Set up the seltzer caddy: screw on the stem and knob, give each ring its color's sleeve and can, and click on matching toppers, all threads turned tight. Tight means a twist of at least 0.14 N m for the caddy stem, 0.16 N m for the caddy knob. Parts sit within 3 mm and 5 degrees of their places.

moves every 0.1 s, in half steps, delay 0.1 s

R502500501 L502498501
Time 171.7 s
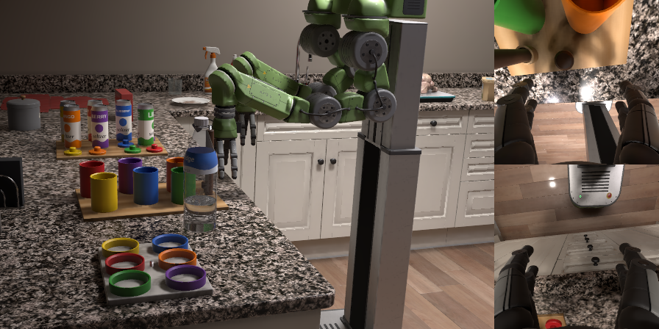C515 R501618790500600500520500402126t518426647i518574647m482574647r482426647e570583813 L487618687500600500479500598126t518574647i518426647m482426647r482574647e558577707

R502494501 L502494501
R502482501e500482500 L502480501e500482500
R502464501e500466500 L502464501e500466500
R502450501e500458500 L502450501e498454499
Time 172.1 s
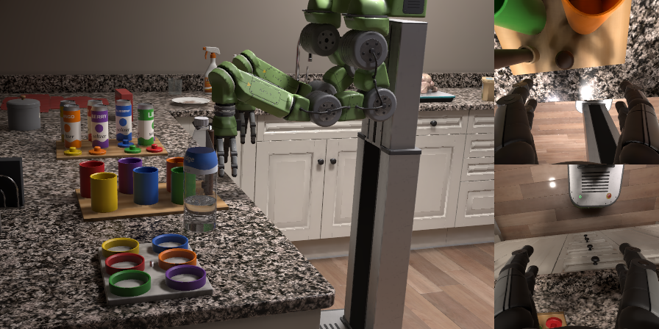C515 R501614790500600500520500402126t518426647i518574647m482574647r482426647e569580813 L487614687500600500480500598126t518574647i518426647m482426647r482574647e558574707

R502446501e500456500 L502446501e498450499
R502448501e502456501 L502448501e500450500
R502452501e502456501 L502452501e500452500
R502452501e500456500 L502454501e500454500
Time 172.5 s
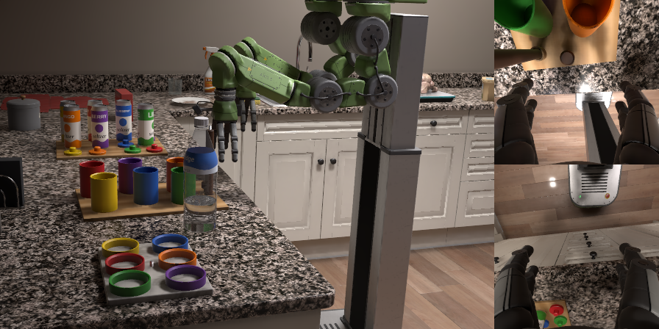C515 R501605790499600500520500402126t518426647i518574647m482574647r482426647e569572813 L487604687500600500480500598126t518574647i518426647m482426647r482574647e558566707

R502456501e498456499 L502458501e500458500
R502468501e500462500 L502468501e502466501
R502484501 L502484501
hold
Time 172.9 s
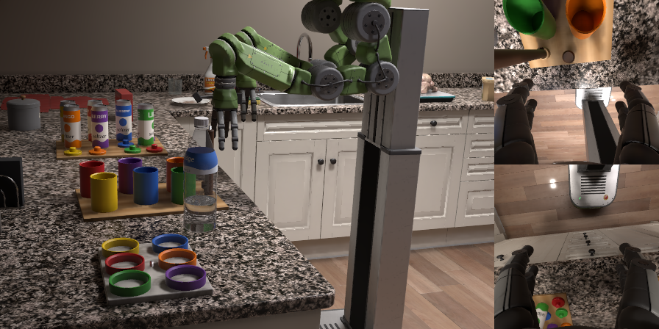C515 R501597790500600500520500402126t518426647i518574647m482574647r482426647e569562813 L487597687500600500479500598126t518574647i518426647m482426647r482574647e558556707

hold
R502498501 L502496501
hold
R506502502t500502500i500498500m500498500r500502500 L502496501500502500500t500498500i500502500m500502500r500498500
R516520510500502500500t500508500i500492500m500492500r500508500 L493486508500514500500t500492500i500508500m500508500r500492500
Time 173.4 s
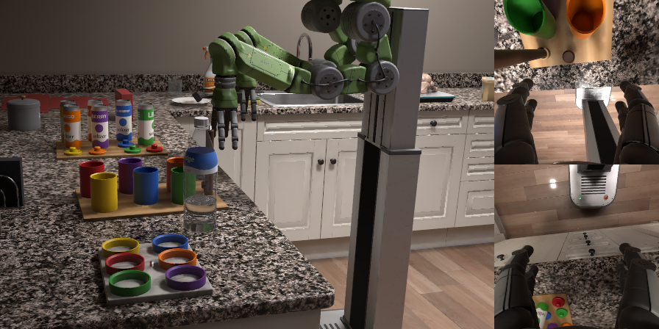C515 R501597790500600500520500402126t518426647i518574647m482574647r482426647e569562813 L487597687500600500480500598126t518574647i518426647m482426647r482574647e558556707

R528544518500504500500t500512500i500488500m500488500r500512500 L480472514500530500500t500488500i500512500m500512500r500488500
R538562526500506500500t500511500i500489500m500489500r500511500 L464460525499548502500t500489500i500511500m500511500r500489500
R543572530500506500500t500508500i500489500m500489500r500511500 L451452536499564502500t500492500i500511500m500511500r500489500
R545576528500506500500t500505500i500489500m500489500r500511500 L444448544499572502500t500495500i500511500m500511500r500489500
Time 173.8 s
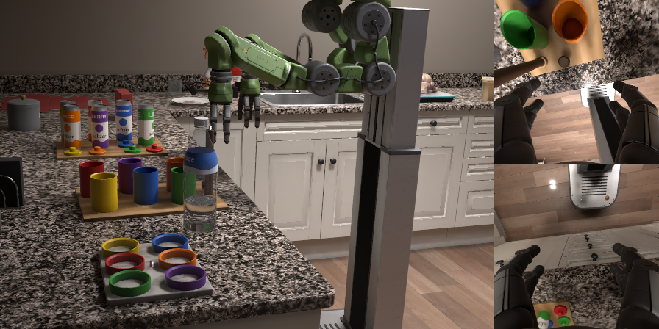C515 R506605793500600500518500402107t518438647i518562647m482562647r482438647e575569814 L482592689500600500500500600108t518562647i518438647m482438647r482562647e554553707

R545576528500506500500t500505500i500489500m500489500r500511500 L443446548501574503500t500495500i500511500m500511500r500489500
R548578527500508500500t500506500i500489500m500489500r500511500 L446444551502574501500t500494500i500511500m500511500r500489500
R548580525501508498500t500507500i500489500m500489500r500511500e564520510 L452442553502574501500t500493500i500511500m500511500r500489500
R546582520501506498500t500508500i500489500m500489500r500511500e537502504 L459444556501576503500t500492500i500511500m500511500r500489500e460448518
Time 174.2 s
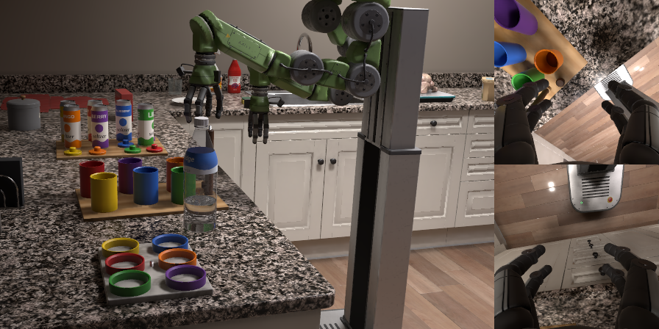C515 R515621799499600499513500401087t518446647i518548647m482549647r482451647e587580817 L470581699500600501551500586087t518554647i518451647m482451647r482549647e542545709

R543584517500504500500t500509500i500489500m500489500r500511500e527498503 L466446560501576503500t500492500i500512500m500512500r500488500e469446523
R533584514501504503500t500509500i500488500m500488500r500512500e527498503 L476450568499574502500t500491500i500512500m500512500r500488500e476452527
R528588512501504503500t500509500i500489500m500489500r500511500 L485456573500574500500t500491500i500512500m500512500r500488500
R518590508t500509500i500494500m500494500r500506500 L494464576500574500500t500491500i500505500m500505500r500495500
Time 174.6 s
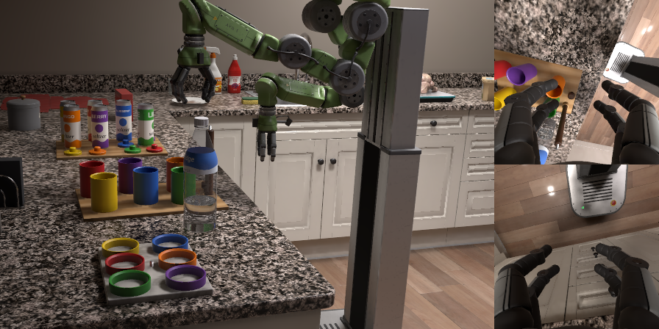C515 R523639803501600500509500400062t518457647i518535647m482535647r482465647e598580818 L462570712500600501589500546063t518544647i518465647m482465647r482535647e535534713

R509590503t500512499i500496499m500496499r500504499 L502474579500574500500t500488500i500505500m500505500r500495500
R504580501499500502500t500503499i500494498m500494498r500506498 L510486580499574502500t500491500i500502500m500502500r500498500
R503564499t500511498i500481495m500481495r500519495 L516498576500570500500t500493499i500514497m500514497r500486497
R503536499t500504500i500501500m500501500r500499500 L517508561500560500500t500498500i500501500m500501500r500499500
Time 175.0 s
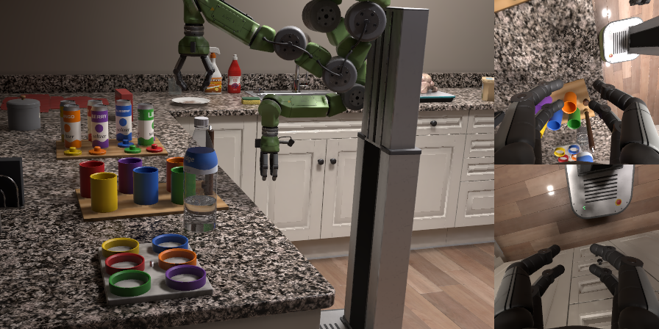C515 R525658804500600500508500400043t518468646i518527646m482527646r482473646e600583818 L462565728500600500600500494043t518531647i518472647m482472647r482528647e533530720

R502512501t500508499i500495499m500495499r500505499 L515514543500544500500t500497500
Rt500499501i500510502m500510502r500490502 L509510522500524500500i500495501m500495501r500505501
R503498499 L504504506
hold
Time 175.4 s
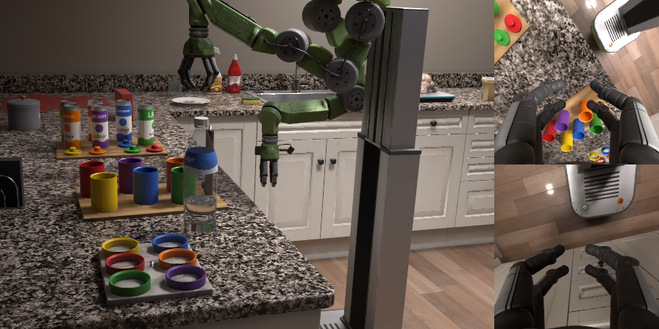C515 R525663804500600500508500400034t518474646i518524646m482524646r482476646e599584818 L464567739500600500592500461037t518527647i518474647m482474647r482526647e535532725

hold
hold
hold
L504498499
R504498499 L507498498
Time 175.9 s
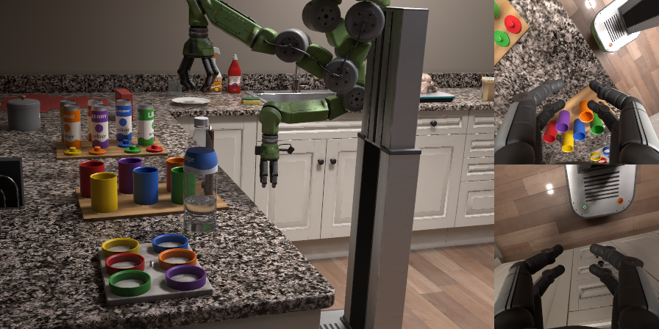C515 R525663804500600500508500400040t518472647i518528646m482528646r482472646e599584818 L464567738500600500592500461037t518526647i518474647m482474647r482526647e535532725

hold
R503498499
Re499512497
hold
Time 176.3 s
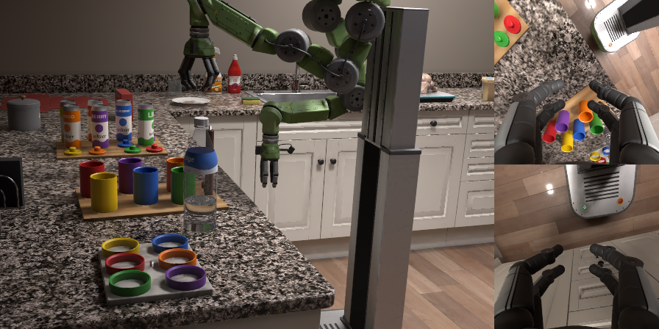C515 R525662804500600500508500400040t518472647i518528646m482528646r482472646e600584818 L465567738500600500592500461037t518526647i518474647m482474647r482526647e535532725

B500501500
B500506498
L503498499 B499514496
B499523493
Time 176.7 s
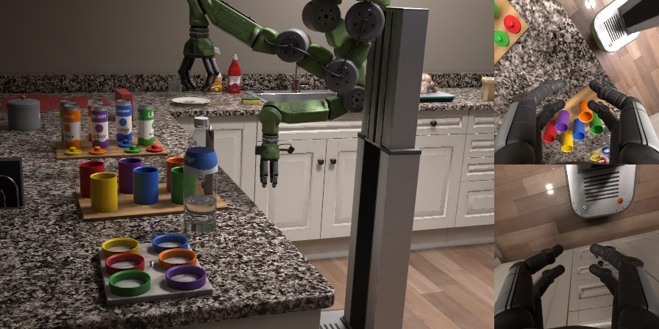C515 R525662803500600500508500400040t518472647i518528646m482528646r482472646e600585817 L465567738500600500592500461037t518526647i518474647m482474647r482526647e535532724

B499531491
B499539489
B498545487
B498550485
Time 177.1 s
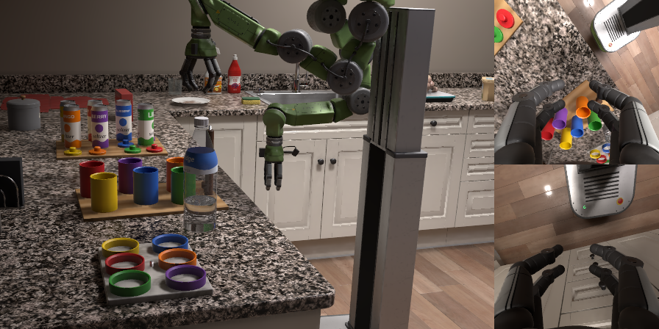C515 R529662793500600500505500400040t518472647i518528646m482528646r482472646e604585806 L467567730500600500591500459037t518526647i518474647m482474647r482526647e537532713

B498555483
B498560482
B498564481
B498566480
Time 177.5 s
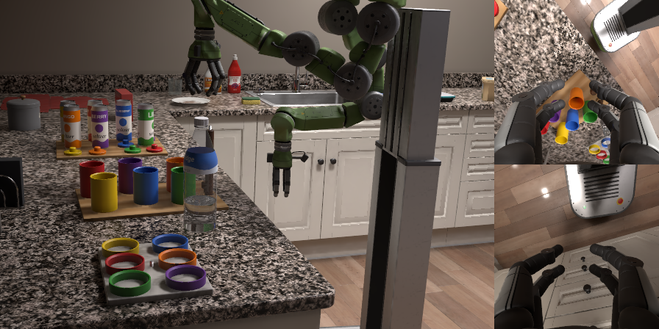C515 R536662774500600500501500400040t518472647i518528646m482528646r482472646e611585783 L471567714500600500589500455037t518526647i518474647m482474647r482526647e540532694

B498568480
B498569480
B498568480
B498565480
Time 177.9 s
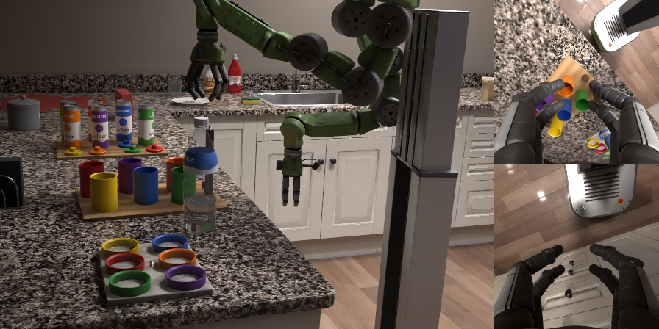C515 R543662749500600500495500400040t518472647i518528646m482528646r482472646e618585754 L474567693500600500586500450037t518526647i518474647m482474647r482526647e542532670

B498563481
B498560482
B498556484
B499551485
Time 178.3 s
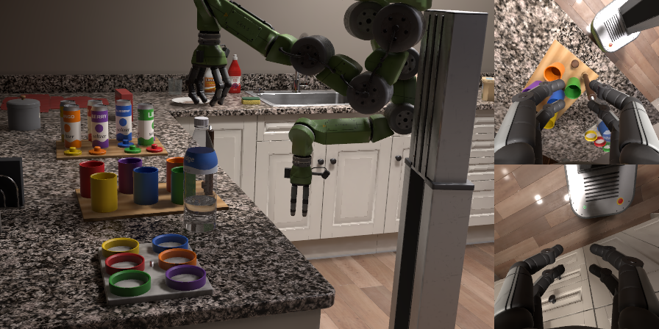C515 R548662723500600500489500401040t518472647i518528646m482528646r482472646e625585721 L476567671500600500583500444037t518526647i518474647m482474647r482526647e543532642

B499544487
B499537489
B498530491
B499523493
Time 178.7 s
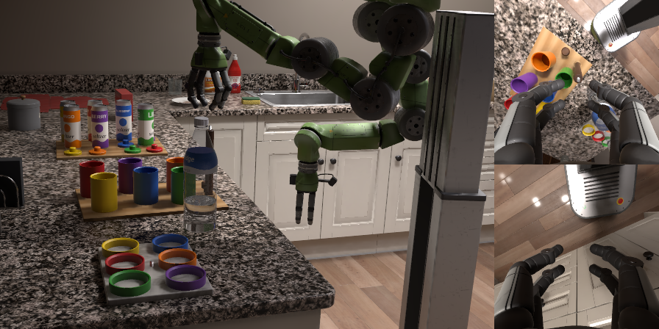C515 R551662707500600501485501401040t518472647i518528646m482528646r482472646e627585704 L477567657500600500581500441037t518526647i518474647m482474647r482526647e542532628

B499515495
hold
hold
hold
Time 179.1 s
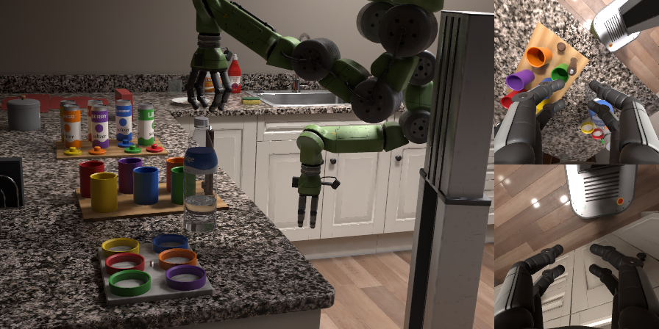C515 R552662703500600501484501401040t518472647i518528646m482528646r482472646e627585700 L477567654500600500580500440037t518526647i518474647m482474647r482526647e542532624

hold
hold
hold
hold
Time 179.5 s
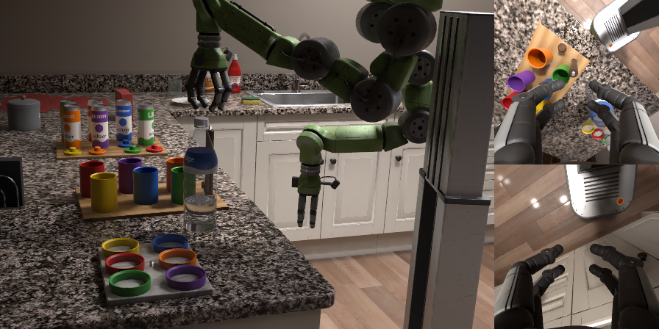C515 R551662704500600500484500401040t518472647i518528646m482528646r482472646e627585700 L477567656500600500580500440037t518526647i518474647m482474647r482526647e542532625

hold
hold
hold
L495514512500504500500
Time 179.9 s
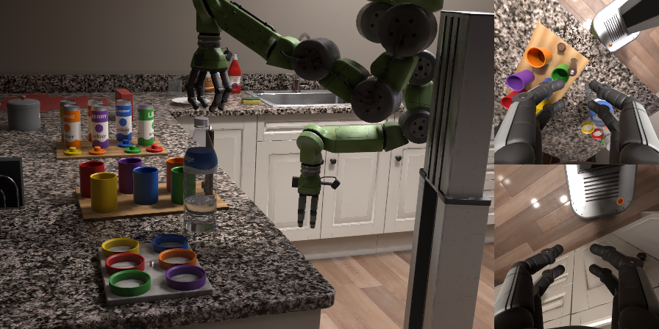C515 R552662703500600500484500401040t518472647i518528646m482528646r482472646e627585700 L477567655500600500580500440037t518526647i518474647m482474647r482526647e542532625

L488528517500506500500
L491522513
hold
L502498498
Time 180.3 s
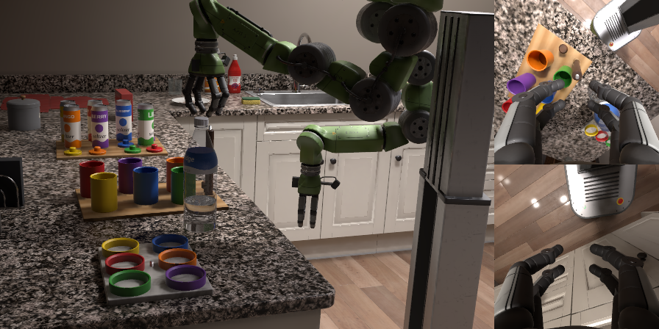C515 R551662704500600500484500401040t518472647i518528646m482528646r482472646e627585700 L475571658501600500579499438037t518526647i518474647m482474647r482526647e540535626

hold
hold
hold
L502522496e508512497
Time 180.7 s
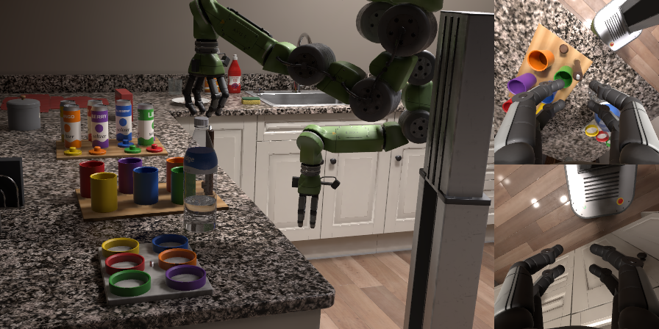C515 R552662704500600500484500401040t518472647i518528646m482528646r482472646e627585700 L475571658500600500579500438037t518526647i518474647m482474647r482526647e540535626

Re500500500 L505546494e511530495
L505562494e515536493
L502560496e513530495
L502554498500502502500e513524495
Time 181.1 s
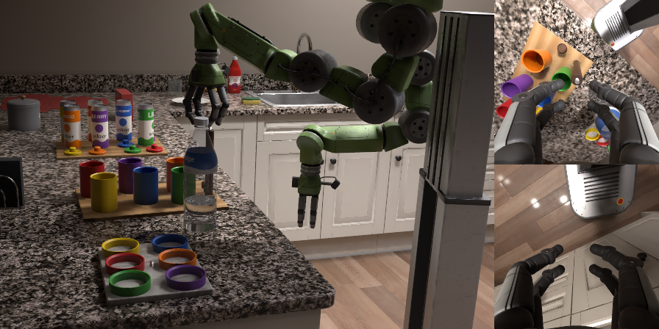C515 R552662704500600500484500401040t518472647i518528646m482528646r482472646e627585700 L475579657500600500579500438037t518526647i518474647m482474647r482526647e542540625

Re500500500 L502542498e506524497
L504522500
L502508498
hold
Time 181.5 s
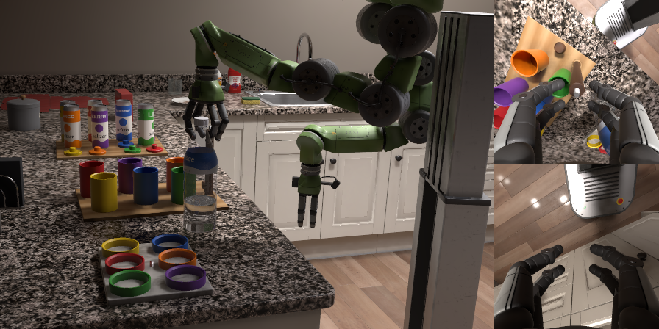C515 R551662704500600500484500401040t518472647i518528646m482528646r482472646e627585700 L475588657500600500578500438037t518526647i518474647m482474647r482526647e543544625

L502498498
Lt500497500i500503500m500503500r500497500
Lt500491500i500509500m500509500r500491500
Lt500496500i500503500m500503500r500497500
Lt500491497i500514496m500514496r500486496
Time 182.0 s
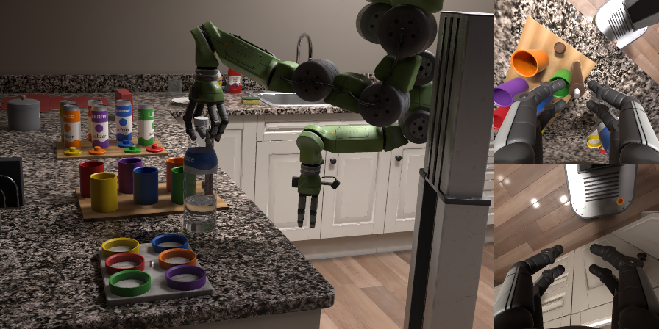C515 R551662704500600500484500401040t518472647i518528646m482528646r482472646e627585700 L475588657499600500578500438026t518521647i518479647m482479647r482521647e543544625

Lt500497500i500503500m500503500r500497500
Lt500496501i500504501m500504501r500496501
Lt500496499i500507498m500505499r500495499
Lt500485492i500524488m500522489r500478489
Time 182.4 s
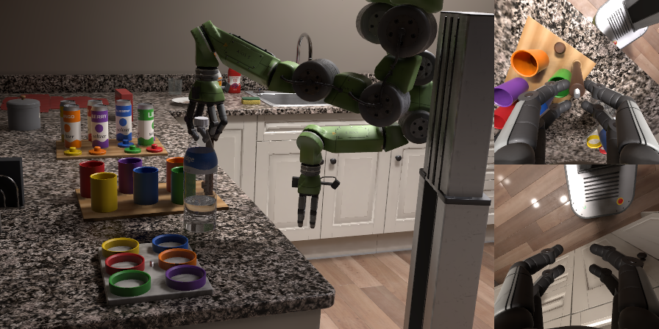C515 R551662704500600500484500401040t518472647i518528646m482528646r482472646e627585700 L475588657499600500578500438020t518517647i518482647m482484646r482516646e543544625

Lt500476487i500536479m500532480r500468480
Lt500480490i500530484m500521488r500479488
Lt500479490i500530484m500519490r500481490
hold
Li500531484
L502494498i500530485
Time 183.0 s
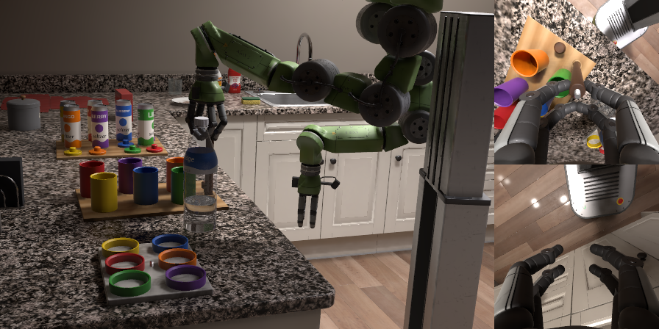C515 R551662704500600500484500401040t518472647i518528646m482528646r482472646e627585700 L475588657499600500578500438015t518516645i518485645m482495642r482505642e543544625

L502468498t500480491i500529486m500518491r500482491
L502438500500498500500
L500410502500490500500i500528486m500517491r500483491
L498394504500480498500t500481492i500527487m500516491r500484491e481428508
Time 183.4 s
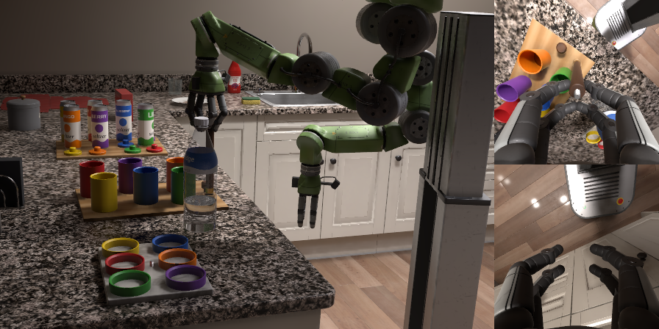C515 R551662704500600500484500401040t518472647i518528646m482528646r482472646e627585700 L475580657499600500579500439015t518516645i518485646m482495642r482505642e543540625

Re498498500 L485388509502472498500t500482493i500526488m500515492r500485492e469424513
Re498502500 L468396517502468498500i500525488m500514492r500486492e456422518
Re500506500 L443414525504466498500t500483493i500524489m500513493r500487493e439424524
L423434525504464498500t500484493i500523490m500512494r500488494e421440527
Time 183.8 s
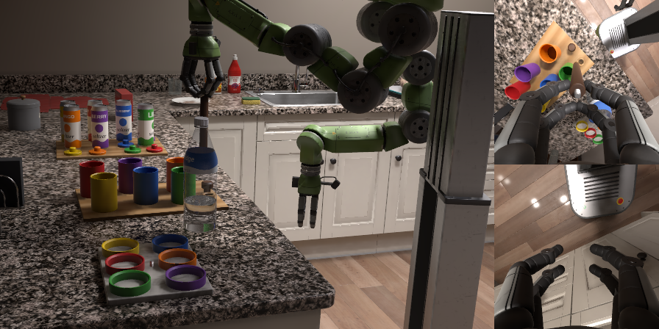C515 R552662704500600500484500401040t518472647i518528646m482528646r482472646e627585700 L470558660501600501590500456016t518516646i518485646m482495642r482505642e537524628

L407460507506458501500t500485494i500521491m500510495r500490495e418460516
L401480483506454501500t500486494i500520491r500491495
L410496449506450503500t500487495i500520492m500509496r500491496
L425502423508448505500i500519492m500508496r500492496
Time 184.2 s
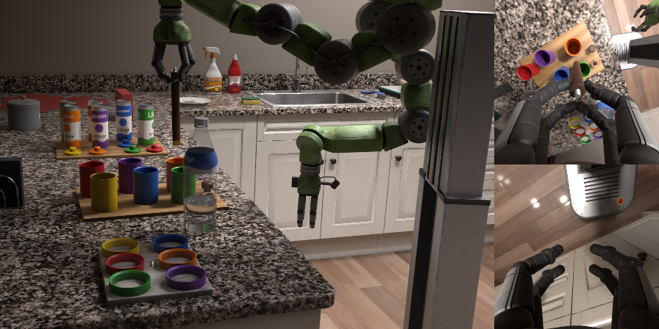C515 R551662704500600500484500401040t518472647i518528646m482528646r482472646e627584700 L451551660502600504599498485016t518516646i518484646m482494643r482506643e520513631

L441508404508446505500
L452512395506444505500e475514443
L462514390504444504500t500488495i500518493m500507497e483520442
L472514391502444502500r500493497e489518443
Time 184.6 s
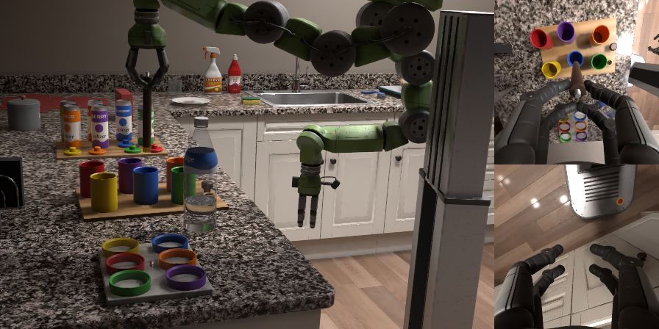C515 R552662703500600500484500401040t518472647i518528646m482528646r482472646e628585700 L438553641498600508597500525016t518516646i518484646m482494643r482506643e512511621

L480514390502444502500
L488512390500446502500
L498516389498446500500
L506516388498444498500
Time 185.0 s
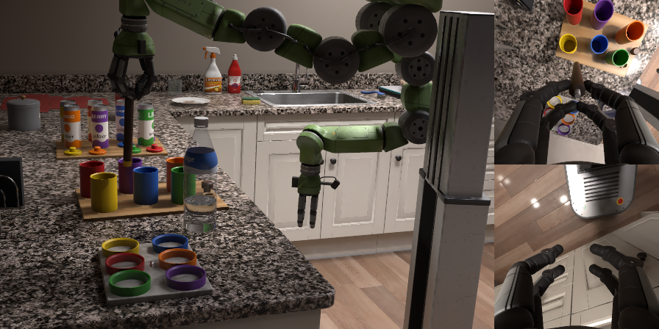C515 R551662704500600500484500401040t518472647i518528646m482528646r482472646e628585700 L434557615494600507576500565016t518516646i518484646m482494643r482506643e512515607

Re498500500 L514518389496444498500e511520451
L520520391496446498500e512528453
Re498502500 L528524396496446496500e512534455
L534526397497446494500
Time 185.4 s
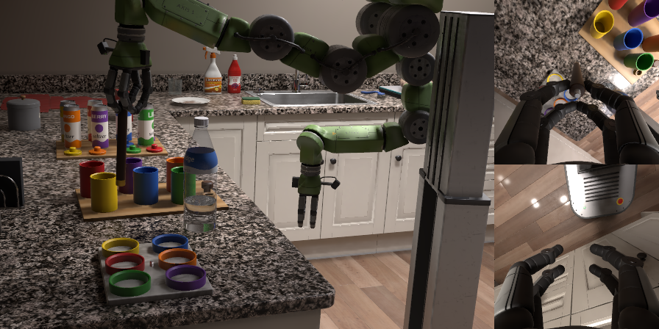C515 R552662703500600500484500401040t518472647i518528646m482528646r482472646e628585700 L436561594494600503549500587016t518516646i518484646m482494643r482506643e514518599

L540528399497446494500t500489495i500517493m500506497r500494497
L545530402498446496500
Re498500500 L549532404498444496500e528526458
Re498498500 L553534409499446494500t500487495i500518492m500508496r500492496e524536458
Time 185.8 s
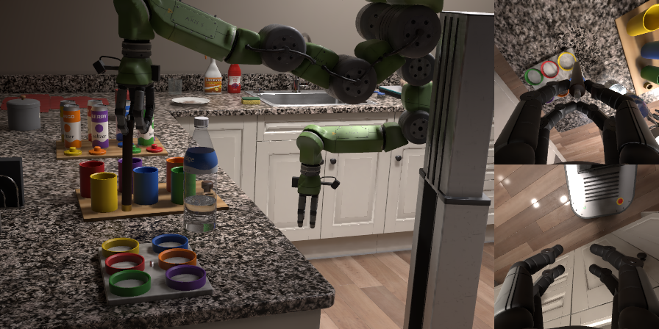C515 R551662703500600500484500401040t518472647i518528646m482528646r482472646e628585700 L446568570498600501505500600016t518517646i518484646m482494643r482506643e520525587

L556536413499446494500i500520492m500509496r500491496e530536461
L556538419500448496500t500486494i500520491m500509495r500490495e535530465
L548534438500458498500e531524473
L536528457500470500500r500491496e524522482
